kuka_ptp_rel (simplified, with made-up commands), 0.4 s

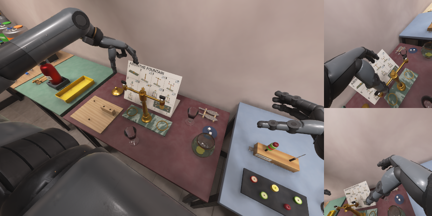R joints -8 69 9 138 -108 30 -101, 448 -96 509, 22 91 -34, 97 -21 7, 96, tips 17 -13 122, 29 106 123, 6 107 125, -18 107 121. L joints -34 84 45 113 109 -63 -10, 462 452 448, 2 -18 -98, -93 35 -8, 89, tips 17 6 124, 28 -100 125, 6 -100 125, -13 -40 66. Torso joints 750. Camera 114 40 780, 53 33 -78, 53 -85 0

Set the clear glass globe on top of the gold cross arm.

R: PTP_REL {A1 -0.42, A2 -0.29, A3 -0.24, A4 0.01, A5 -0.23, A6 -0.30, A7 -0.42}
L: PTP_REL {A1 7.21, A2 3.56, A3 -14.16, A4 3.73, A5 5.80, A6 6.06, A7 -12.43}
L: GRIP(95.5)
L: SET_thumb({thumb_x 0.0, thumb_y 1.8, thumb_z -0.4})
L: SET_index({index_x -0.2, index_y -1.9, index_z -0.5})
L: SET_middle({middle_x 0.0, middle_y -1.7, middle_z 0.1})
SET_torso({t1 3.0})
